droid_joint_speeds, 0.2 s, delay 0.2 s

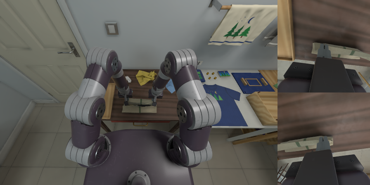R joints -12 31 32 102 -2 7 16, 423 -112 880, 13 2 -99, -2 -100 -3, 2. L joints -15 39 20 108 1 6 13, 429 90 878, 13 -4 -99, -1 -100 4, 2. Torso joints 755. Base. Head 0 57. Camera 12 0 1618, 54 0 -84, 0 -100 0

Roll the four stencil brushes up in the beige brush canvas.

[-0.06, -0.10, 0.17, 0.41, 0.13, -0.77, -0.07, 1.00, -0.08, -0.13, 0.28, 0.32, 0.21, -0.76, -0.12, 1.00, 0.001, 0.000, 0.000, 0.00, 0.00, 0.00]
